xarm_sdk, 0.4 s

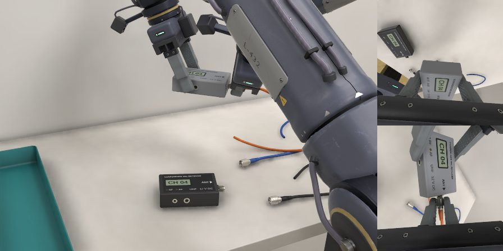R 524 106 965, 63 -17 -75, 61 -49 62, 14. L 580 175 968, -26 -33 -91, 79 -62 0, 65. Camera -168 535 1263, 82 -39 -43, -42 -91 2
right.set_servo_cartesian([523.7, 105.9, 965.5, 140.4, -11.8, 61.2])
right.set_gripper_position(107)
left.set_servo_cartesian([580.0, 174.8, 968.1, -180.0, 24.8, 51.8])
left.set_gripper_position(499)

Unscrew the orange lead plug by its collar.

right.set_servo_cartesian([523.1, 107.2, 963.6, 88.2, 0.4, 67.0])
right.set_gripper_position(0)
left.set_servo_cartesian([580.2, 175.9, 967.8, -180.3, 24.7, 52.0])
left.set_gripper_position(423)
